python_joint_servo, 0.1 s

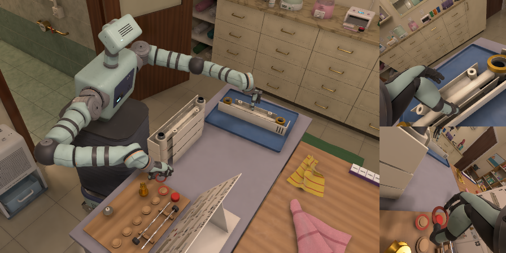R joints 30 100 -18 114 119 -57 6, 478 -353 948, 0 0 -100, 81 58 0, 26, tips 14 13 91, 13 66 92, 5 38 52. L joints 88 34 -45 44 71 -115 143, 733 275 931, 24 -14 -96, -17 -98 10, 66, tips 13 0 104, 18 -79 106, 3 -79 105. Torso joints 182. Base. Camera 821 -1034 1968, -23 68 -69, 93 36 4
right.servo_j([0.526, 1.752, -0.314, 1.982, 2.080, -0.987, 0.110])
right.gripper.move(0.026)
right.move_thumb(0.014, 0.013, 0.091)
right.move_index(0.013, 0.066, 0.092)
right.move_middle(0.005, 0.038, 0.052)
left.servo_j([1.530, 0.588, -0.789, 0.765, 1.232, -2.004, 2.498])
left.gripper.move(0.066)
left.move_thumb(0.013, 0.000, 0.104)
left.move_index(0.018, -0.079, 0.106)
left.move_middle(0.003, -0.079, 0.105)
torso.move(0.182)
base.move(0.000, 0.000, 0.000)

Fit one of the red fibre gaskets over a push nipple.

right.servo_j([0.793, 1.605, -0.413, 2.014, 1.992, -1.197, 0.368])
right.gripper.move(0.011)
right.move_thumb(0.013, 0.021, 0.089)
right.move_index(0.014, 0.057, 0.089)
left.servo_j([1.531, 0.587, -0.789, 0.762, 1.231, -2.002, 2.496])
